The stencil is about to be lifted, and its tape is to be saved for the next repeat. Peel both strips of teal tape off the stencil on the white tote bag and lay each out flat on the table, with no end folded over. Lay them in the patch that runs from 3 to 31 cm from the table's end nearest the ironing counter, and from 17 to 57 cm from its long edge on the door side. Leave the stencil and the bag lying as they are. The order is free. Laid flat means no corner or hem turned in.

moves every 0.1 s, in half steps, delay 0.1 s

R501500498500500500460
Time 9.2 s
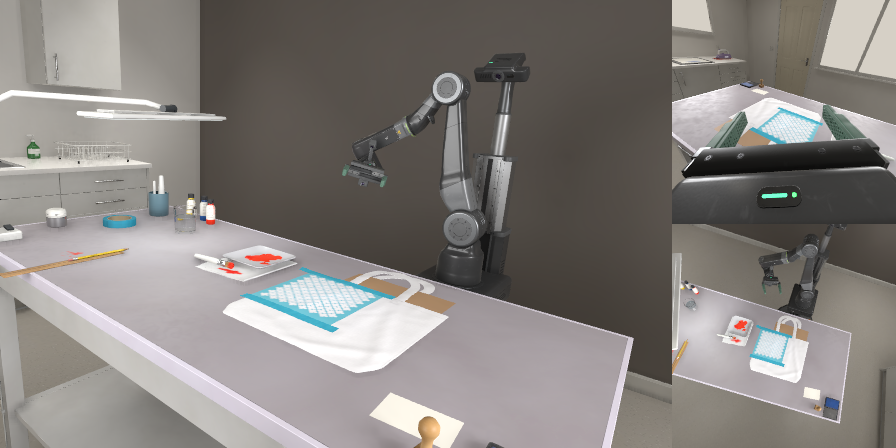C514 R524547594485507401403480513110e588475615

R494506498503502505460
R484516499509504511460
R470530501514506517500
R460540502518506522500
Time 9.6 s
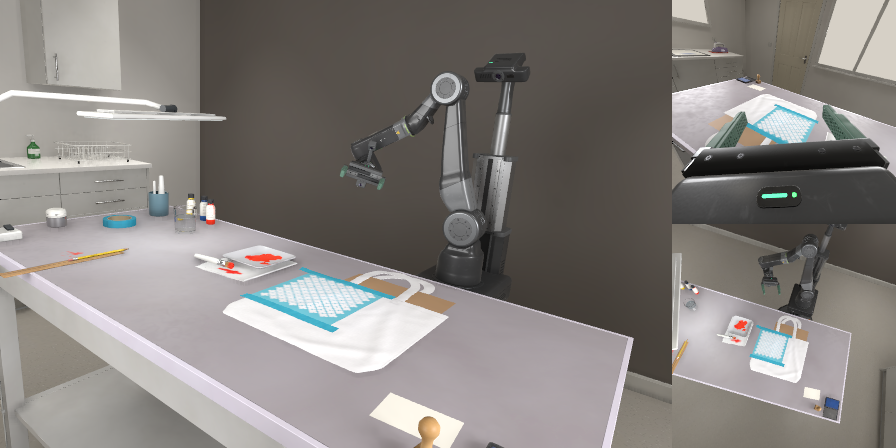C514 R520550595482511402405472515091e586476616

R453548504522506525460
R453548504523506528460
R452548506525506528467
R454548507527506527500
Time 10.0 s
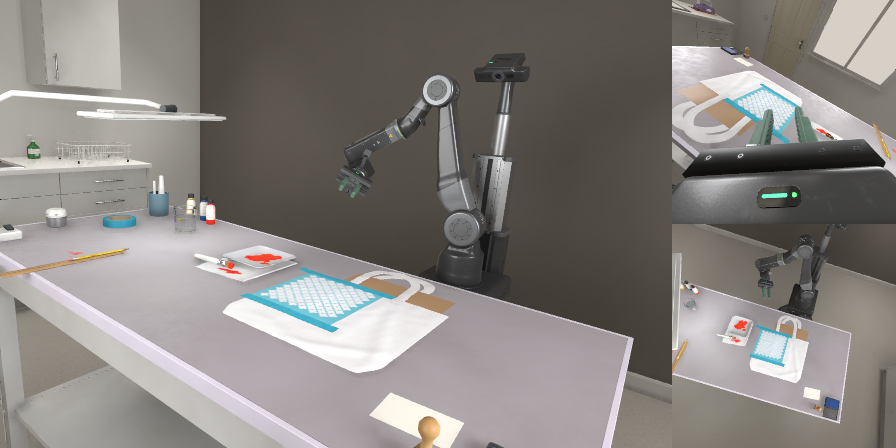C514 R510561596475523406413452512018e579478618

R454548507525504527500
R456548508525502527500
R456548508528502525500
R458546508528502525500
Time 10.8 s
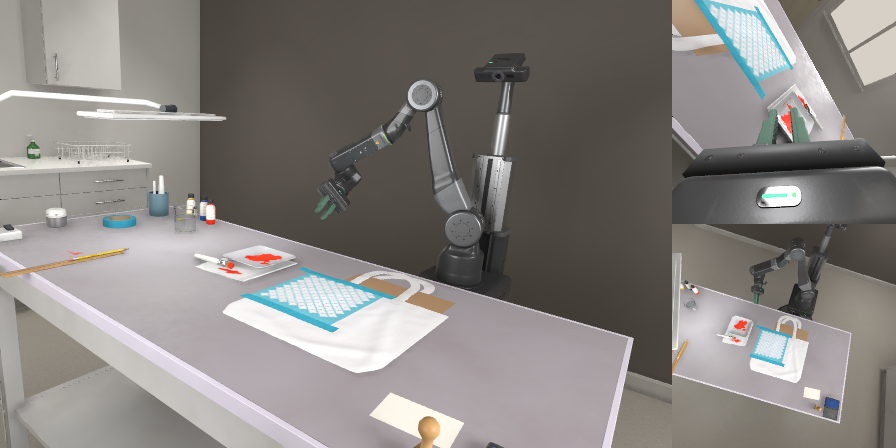C514 R490581601461546420437423486018e568482619

R462542509528496523500
R461542511529496521500
R461542511529494521500
R463540512529492521500
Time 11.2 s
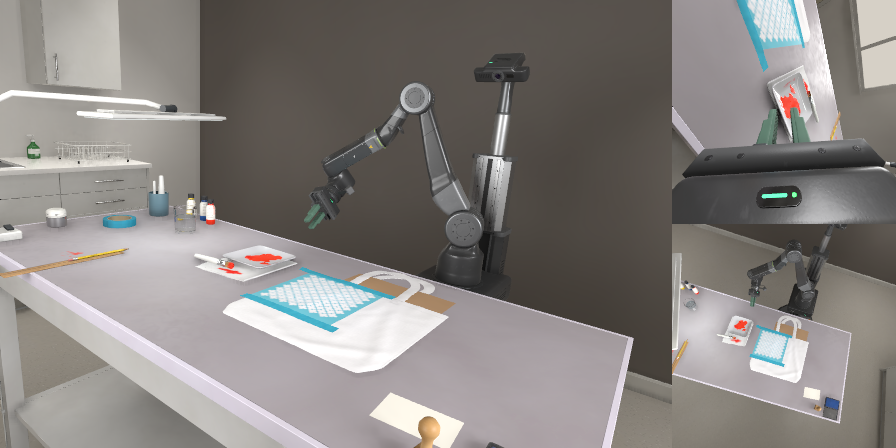C514 R482590604456556429451419467018e562485619

R467534511528494519500
R473528506523496515500
R482518503515496511500
R493508502
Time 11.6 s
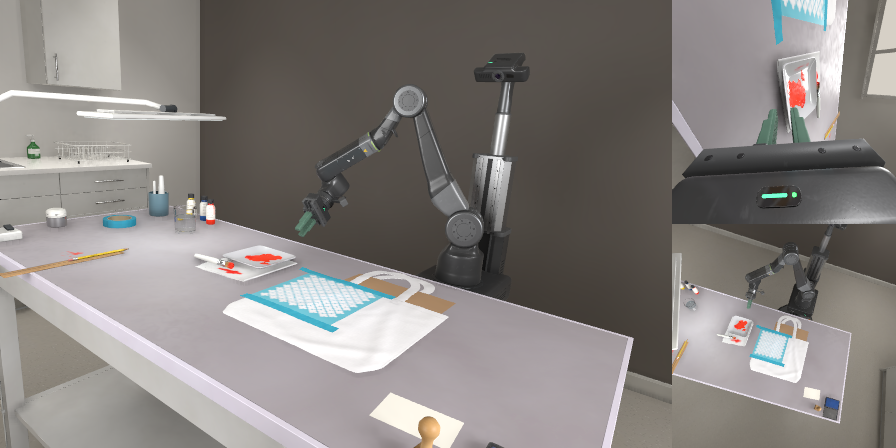C514 R476597605453561437461421453018e558487618

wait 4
R502498499
hold
R504498499
hold
R502498499
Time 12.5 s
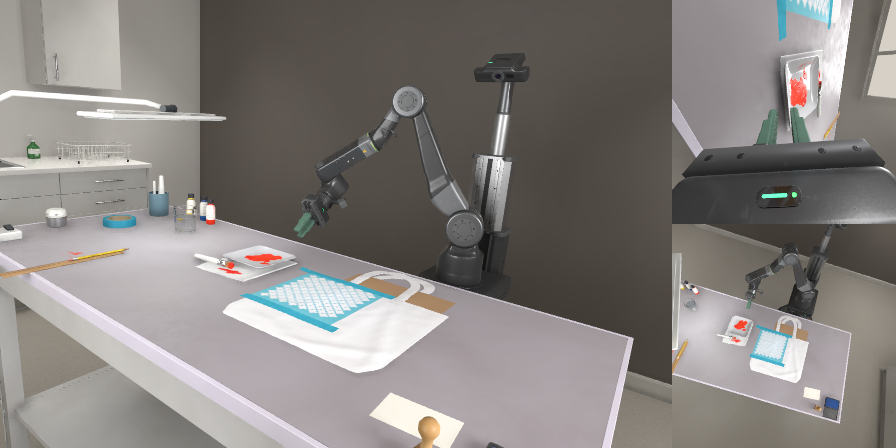C514 R475597606452562437462421451018e558487618

hold
R490506491
R475518478
R464526468500498500500
R459528464
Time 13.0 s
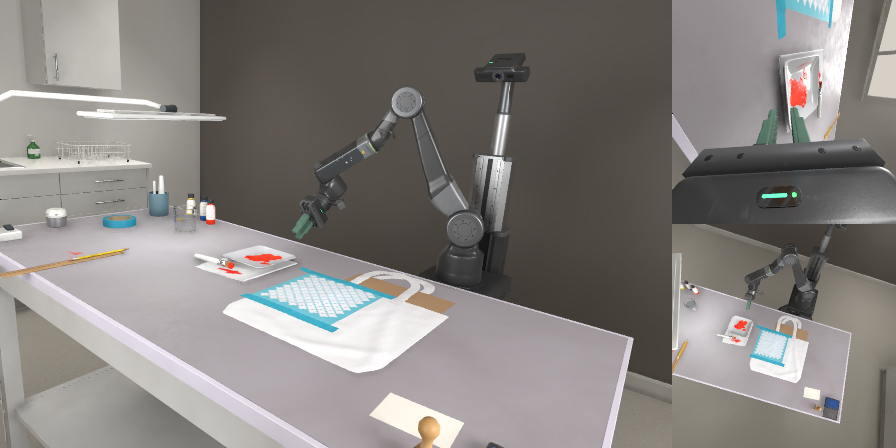C514 R472599603452562437462421451018e553490617

R462530466499498502500
R470528468499498502500
R477524472
R482522476
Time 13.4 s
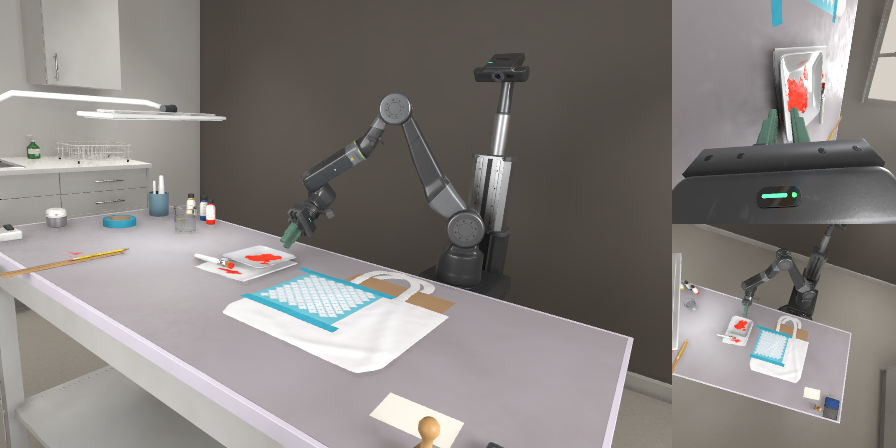C514 R464606596453561436464421451018e545495615

R489514482
hold
hold
hold
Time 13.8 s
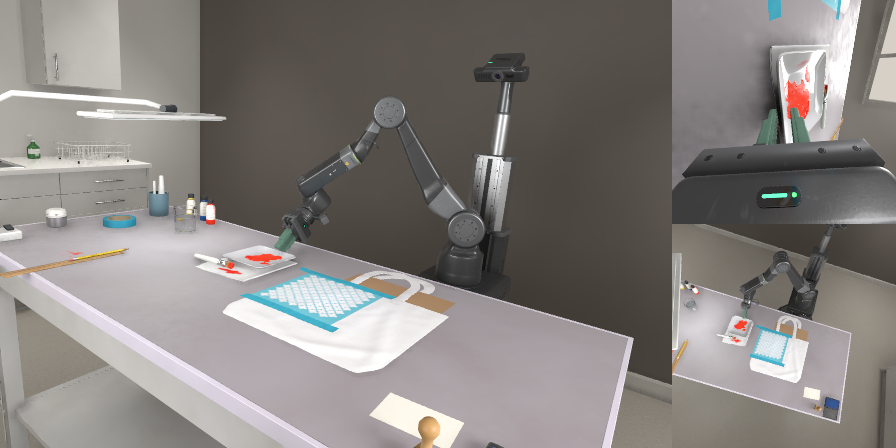C514 R461609593453561436464421450018e543496615

hold
hold
R501502498
R497504495
R496506493
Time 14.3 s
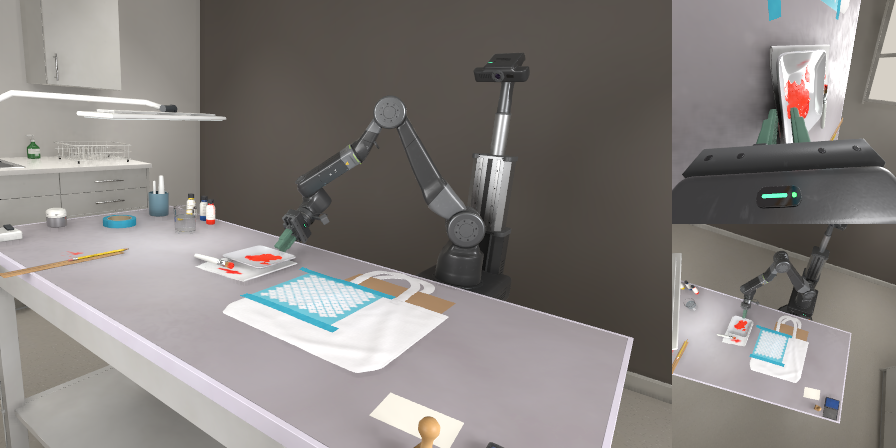C514 R461609593453561436464421451018e542497614

R498504493
R498504493
R498504493
R498506493
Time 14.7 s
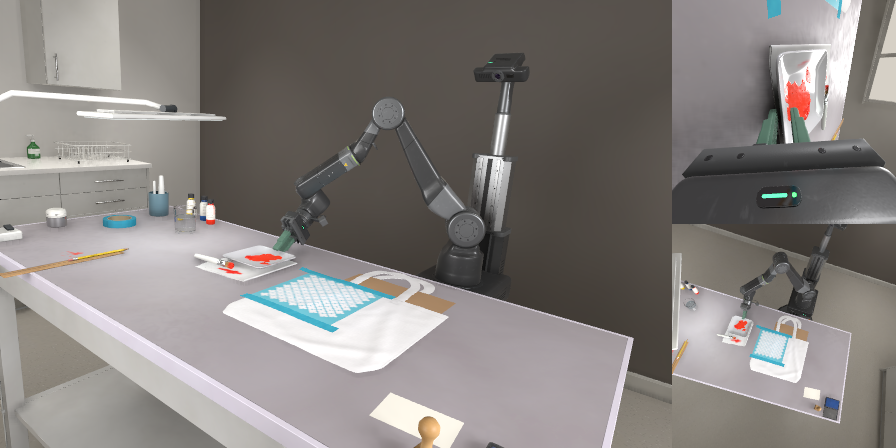C514 R460610592453561436464421451018e541497614

R502498501
hold
hold
R502500499
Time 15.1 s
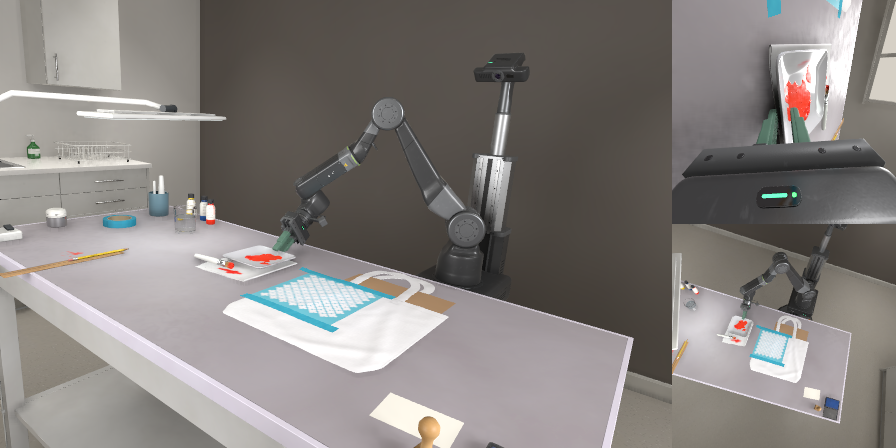C514 R460610592453561436464421451018e541497614

hold
hold
R502500499500500500482
hold
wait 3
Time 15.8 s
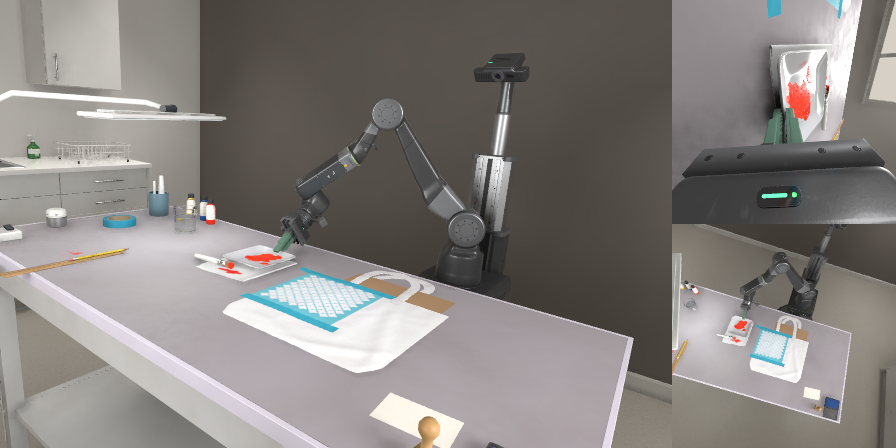C514 R460610592453561436464421451005e541497614

hold
hold
hold
hold
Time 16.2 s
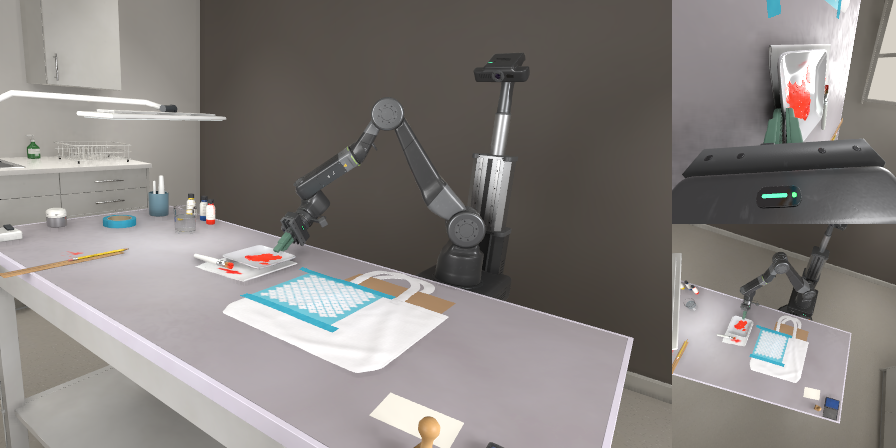C514 R460610592453560436464420451005e541497614

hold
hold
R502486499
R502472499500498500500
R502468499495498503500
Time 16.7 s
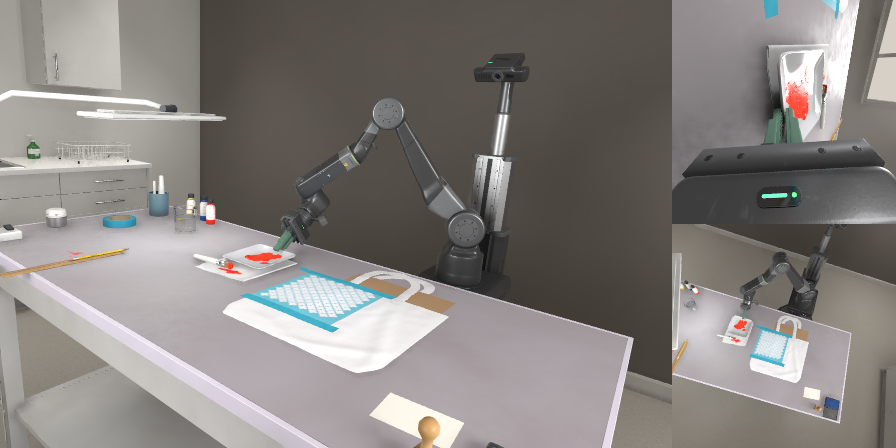C514 R460607591453560435465420451004e543496614

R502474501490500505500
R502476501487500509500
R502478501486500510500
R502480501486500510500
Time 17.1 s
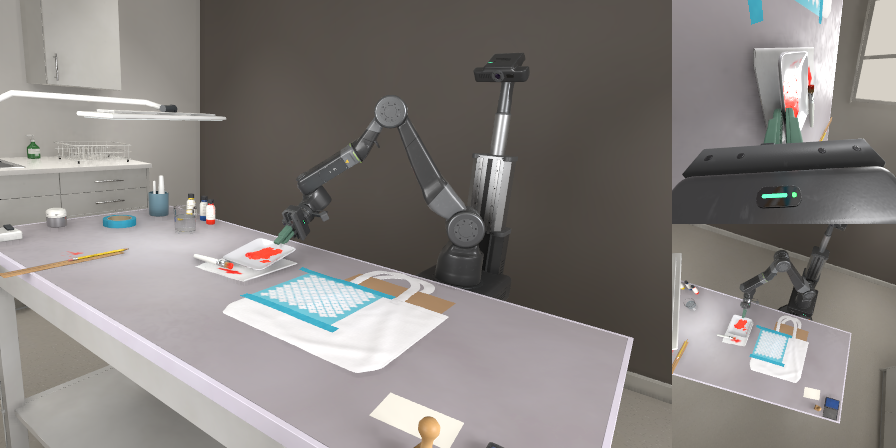C514 R460603592451553431468415457005e544496615

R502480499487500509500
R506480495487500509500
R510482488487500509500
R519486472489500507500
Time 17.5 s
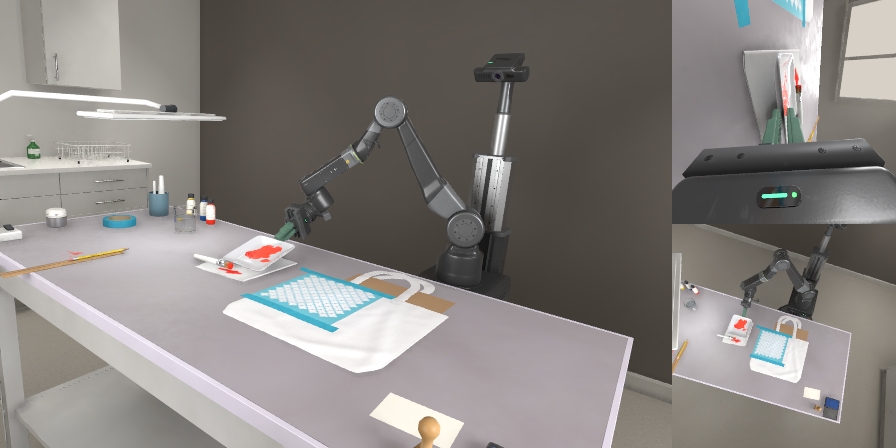C514 R461599590447542427475409466009e544496618

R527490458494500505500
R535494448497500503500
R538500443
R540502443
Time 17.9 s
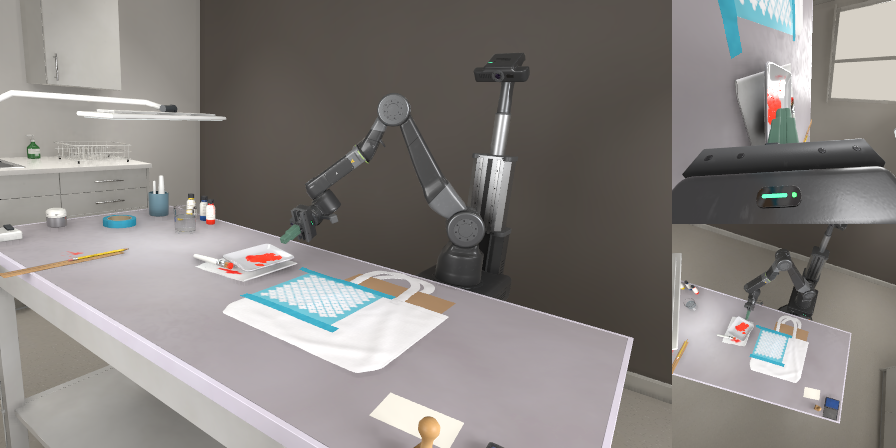C514 R467598580446539425477408469000e546493614

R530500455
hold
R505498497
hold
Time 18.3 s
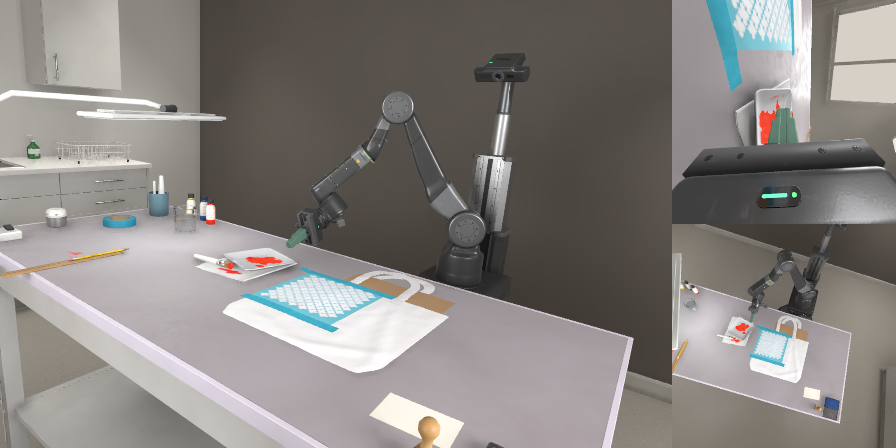C514 R471598574446539425477408469000e548492612

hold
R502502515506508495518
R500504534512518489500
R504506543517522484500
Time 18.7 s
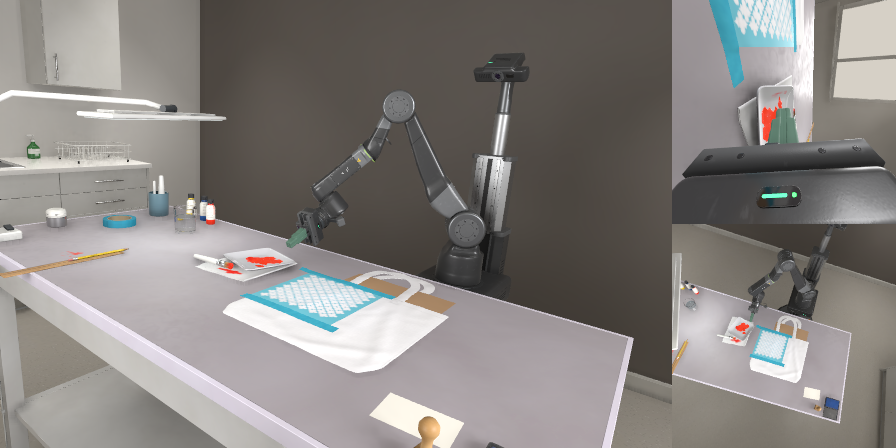C514 R471598577444542429473409467000e549491612

R503508545519522485500
R501508544517522484500
R499510539517522486500
R493518523514516490500
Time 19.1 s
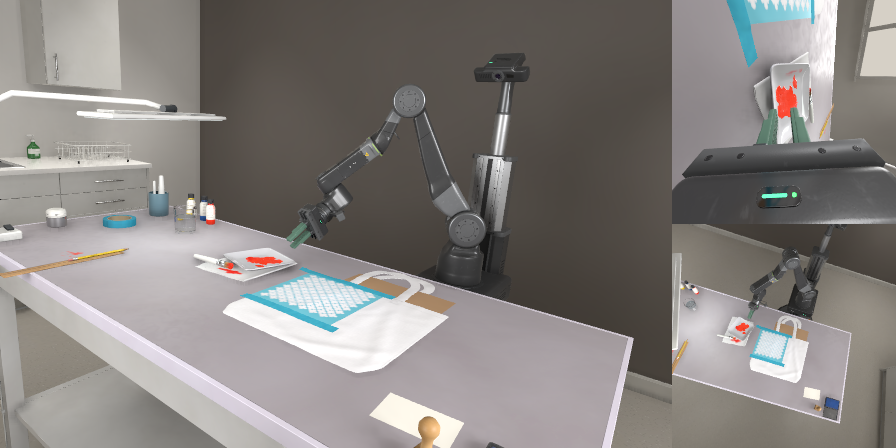C514 R471600586439557444457418463018e556487610

R488522505508510494500
R485524493
R488522490
R494512492
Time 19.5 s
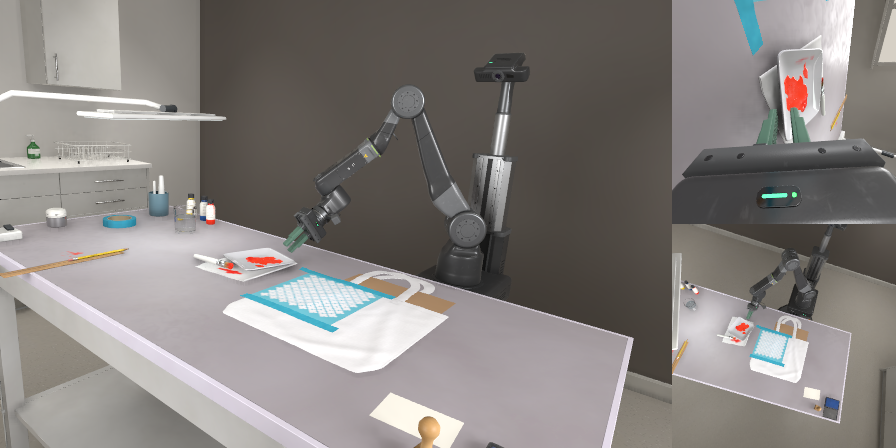C514 R468605587438562451452421462018e554488608

R499502496
hold
hold
hold
R497498497
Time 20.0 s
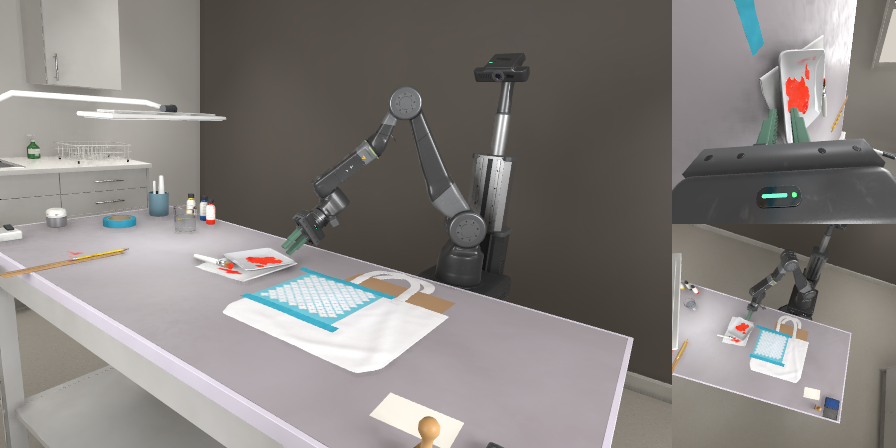C514 R468606587438562451452421461018e552489608

R494496494
R494498494
R497500495
R497504495
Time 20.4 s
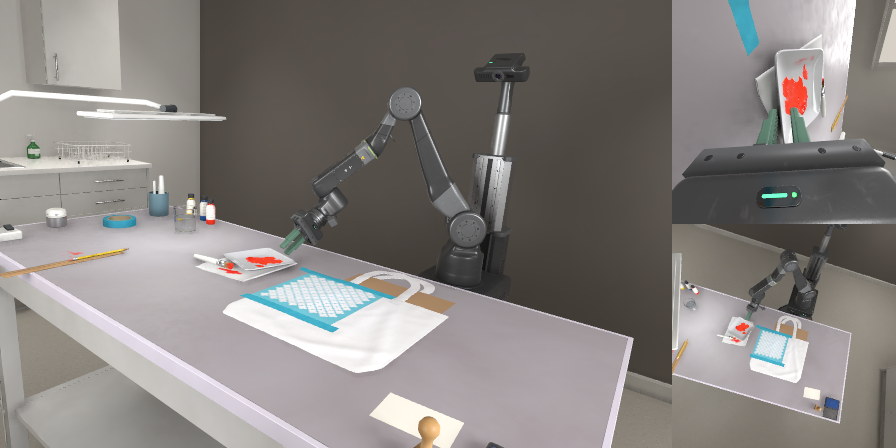C514 R466606586438562451452421461018e552489607

R497504495
R495504494
R495504494
R497504495
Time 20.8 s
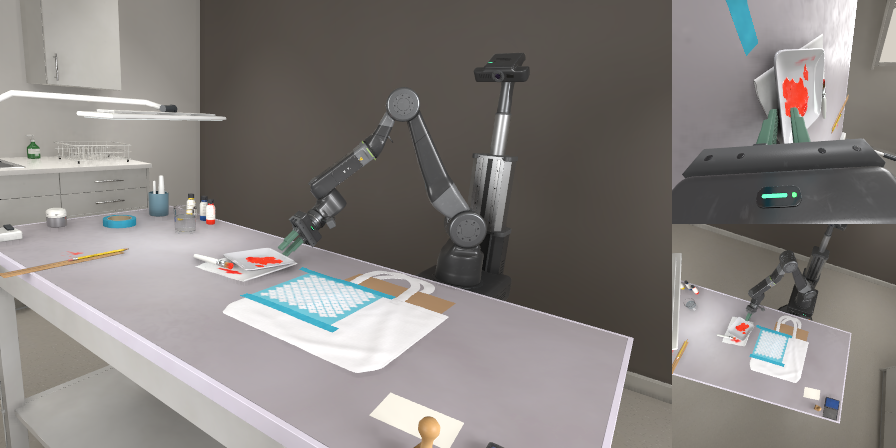C514 R465607585438562451452421461018e550490607

R497504495
R495504494
R495504494
R497504495
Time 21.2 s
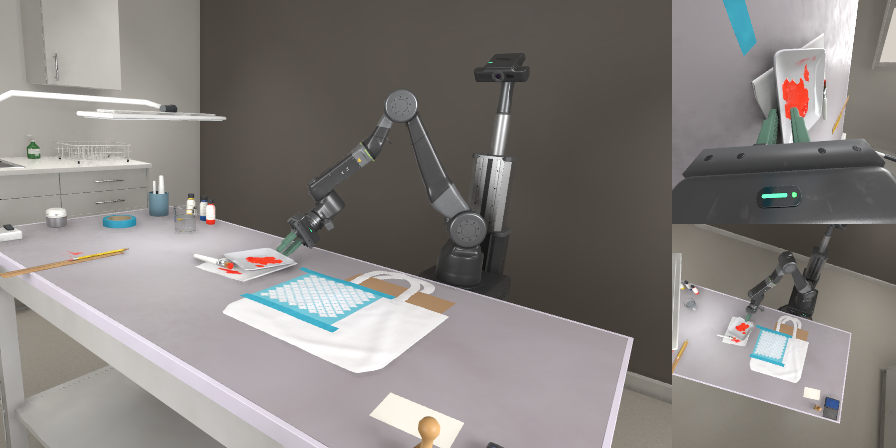C514 R464608584438562451452421461018e549491607

R497504495
R497504495
R497504495
R497506495
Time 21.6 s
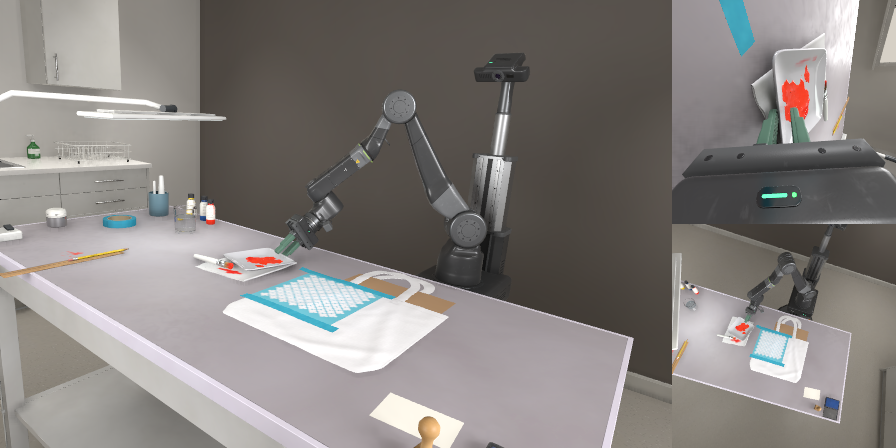C514 R463609583438562451452421461017e547492606

R495508494
R504500501
hold
hold
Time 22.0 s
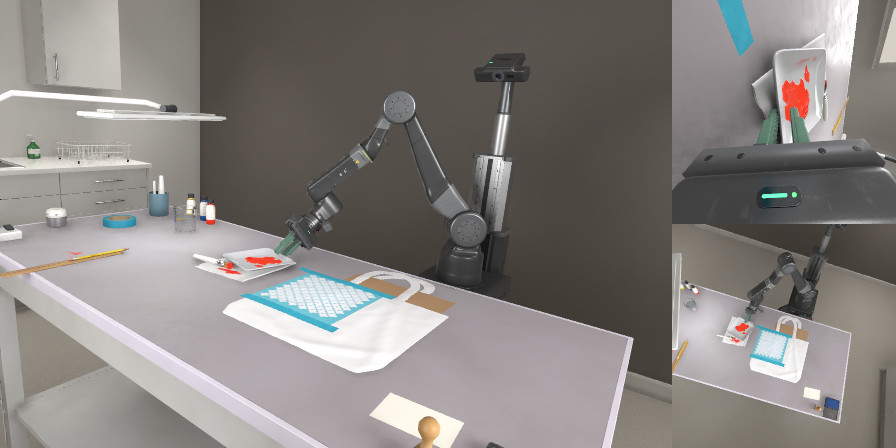C514 R463609583438562451452421461017e547492606

hold
hold
hold
R502502501500500500482
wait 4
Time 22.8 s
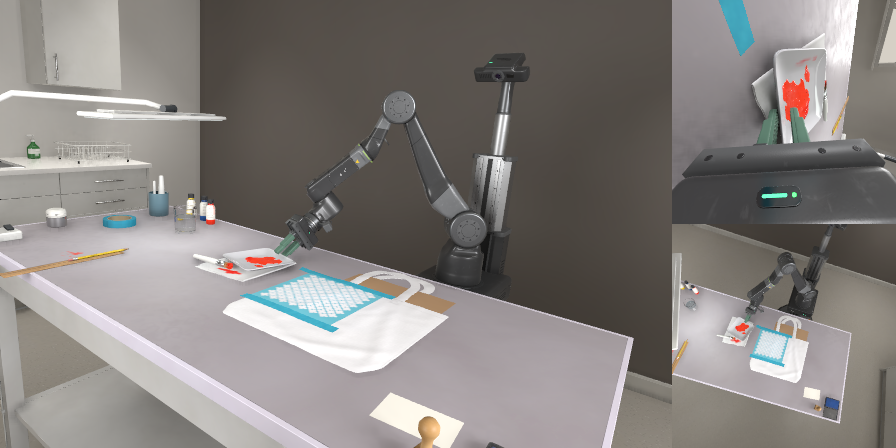C514 R463610583438561451452421461005e547492606

hold
hold
hold
R502490499
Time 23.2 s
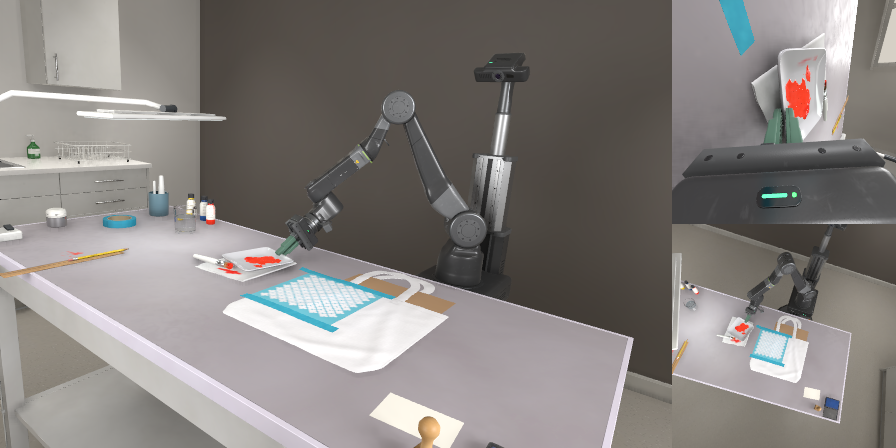C514 R463610583438561451453421462005e547492607

R502482499500500500500
R504482499497500503500
R504486501494500506500
R502490501491500508500
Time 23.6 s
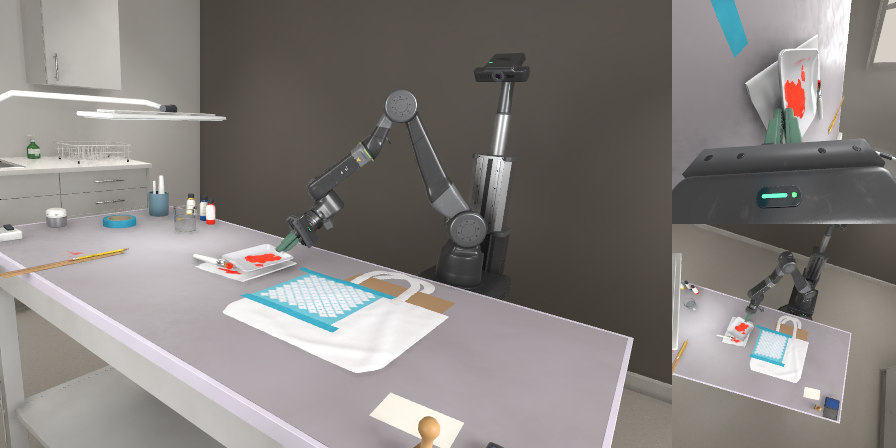C514 R463606583436558449454419464004e549491607

R501488498491500510500
R502488501492500512500
R502488501492500512500
R502488499490500512500
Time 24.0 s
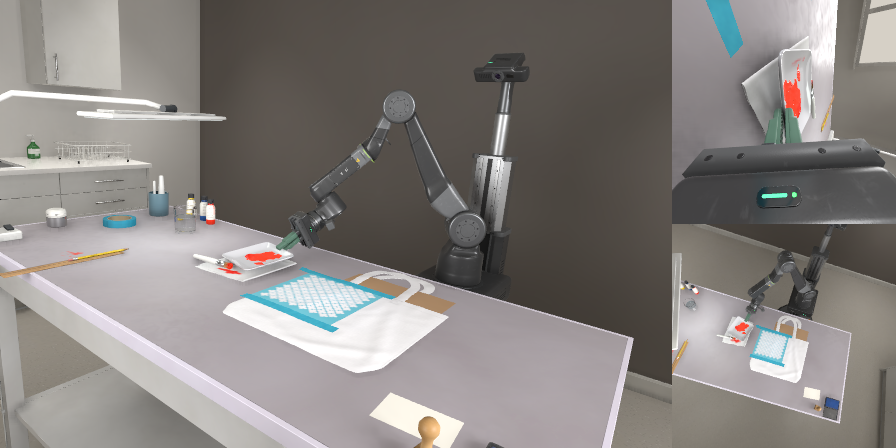C514 R463605583432550446461414469004e548492610

R502488501491500510500
R502490501491500510500
R502492501493500508500
R502494501496500507500
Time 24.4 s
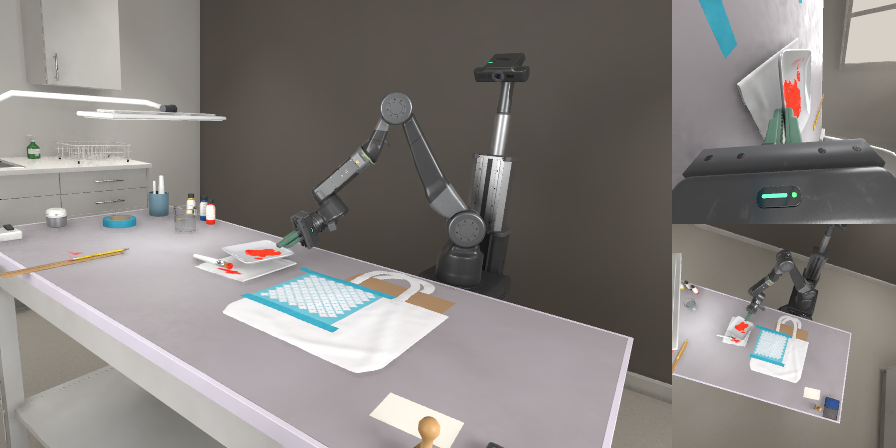C514 R463603583430544444466410473004e547493612

hold
hold
R509494490498500501500
R516490482497500503500
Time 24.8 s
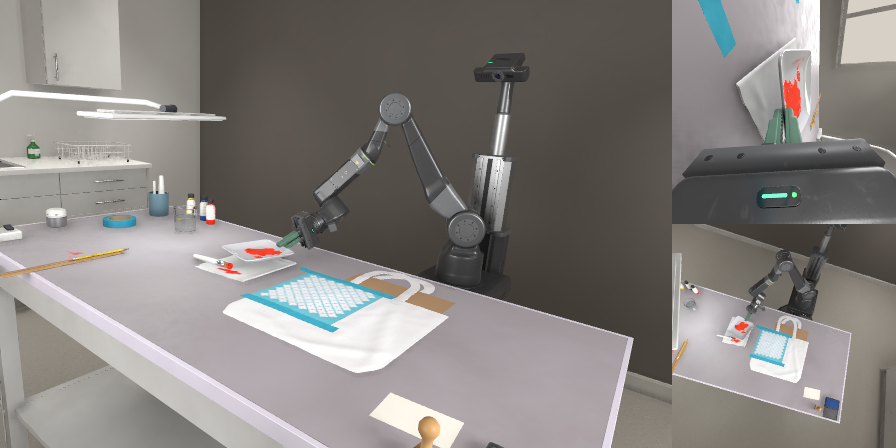C514 R463603582429542443467409474004e547493612

R520490475
R521492471497498503500
R525494466498494501500
R528494463498492501500
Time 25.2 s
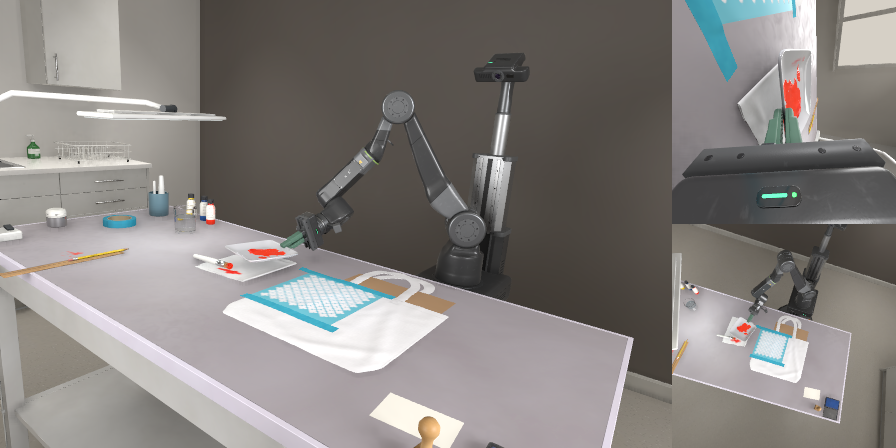C514 R467602576429540442468409475004e548492610

R532494455499490502500
R537496448499488502500
R540496443499486502500
R540496443498486501500
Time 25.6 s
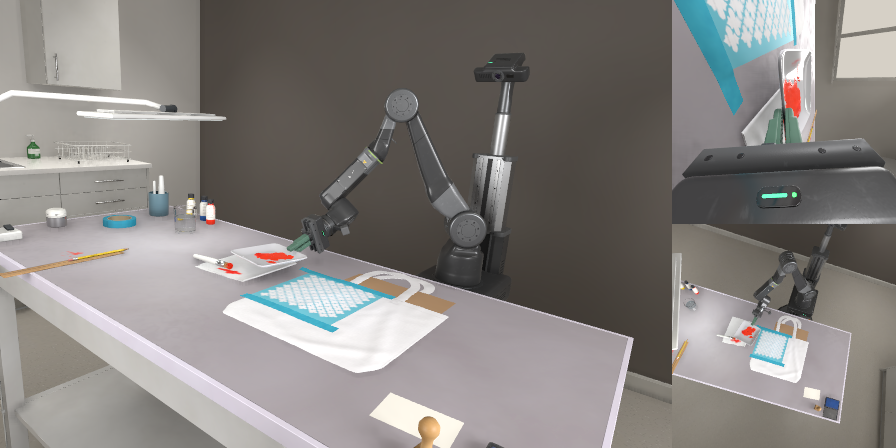C514 R473601567434541437470409472004e549491607

R540496443498488501500
R540496443498488501500
R540496445499486502500
R538496449499486502500
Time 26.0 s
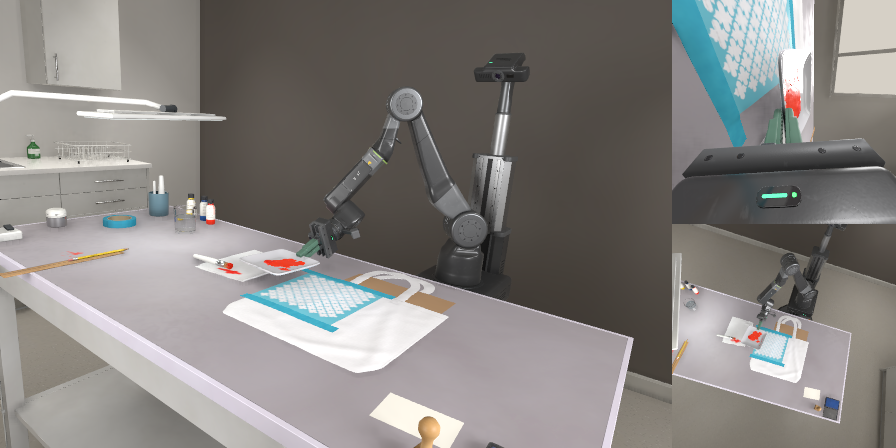C514 R482601553441540430474408469004e551489600

R534502456498488501500
R530508463498492501500
R523512473500496500500
R518514482502496499500
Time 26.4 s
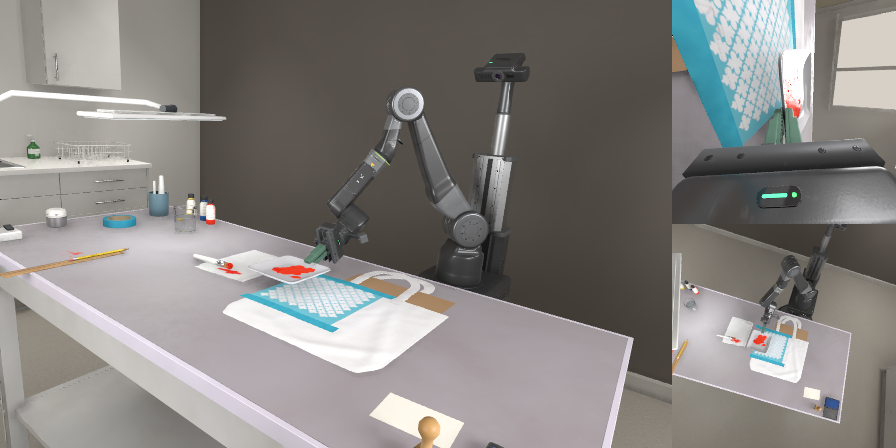C514 R488603544445541427476409468004e550490596

R513514491503498497500
R507510496503500497500
R505506497505500497500
R502504499504500499500
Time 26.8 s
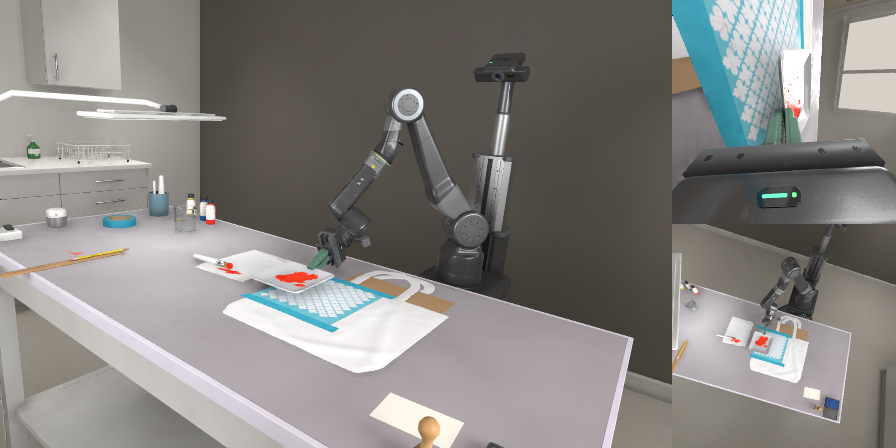C514 R489606543448545428473411464004e550490595

R502502501502500499500
R502500501503500497500
R502500501505500497500
R502500499505500497500
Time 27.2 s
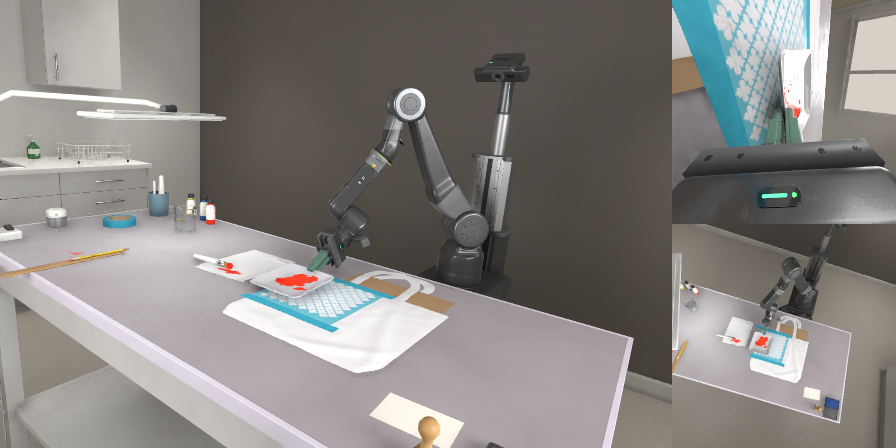C514 R489607543449549429471413461004e551490594

R502502501503500497500
R502502501503500497500
R504504501505500497500
R502504501507500498500
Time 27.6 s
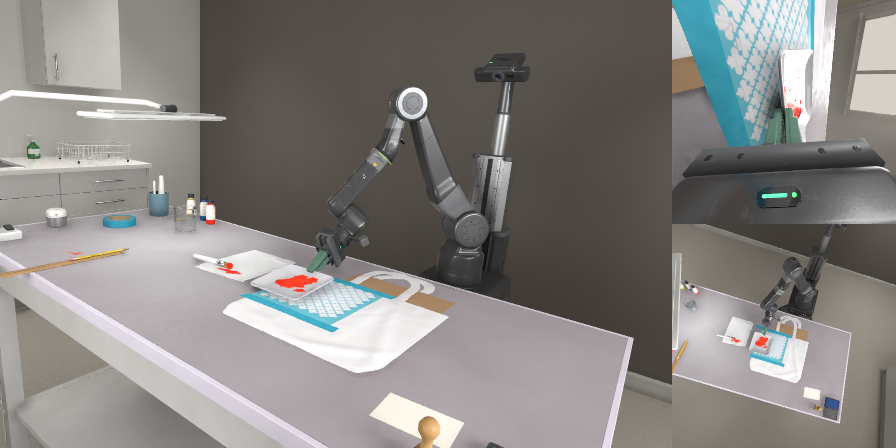C514 R489608543450552431469415458004e552489593

R502504501507500496500
hold
R504502499505500497500
hold
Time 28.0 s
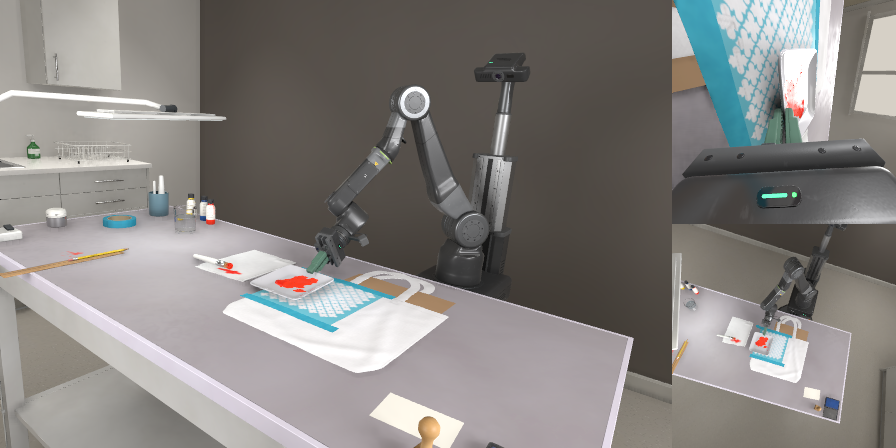C514 R489608543451555433467417455004e553489592

hold
R502502501
R502498501499500502500
hold
hold
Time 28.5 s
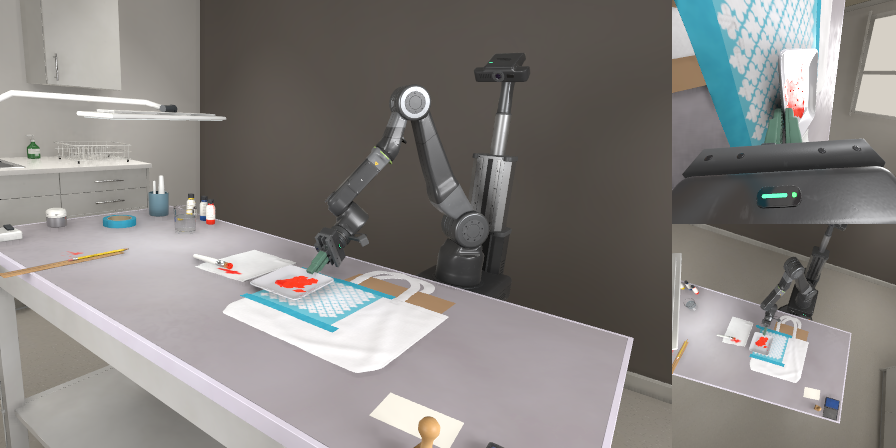C514 R489608543451555433468416456004e553489592

R502498499500500500500
R502498501499500502500
hold
hold
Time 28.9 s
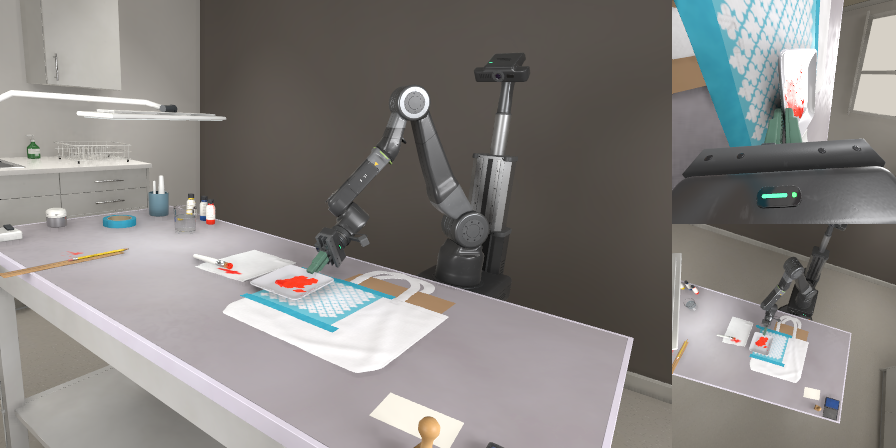C514 R489608543450554432468416456004e553489592

R502498501500500500500
R502498501500500500514
R502500499502500499500
hold
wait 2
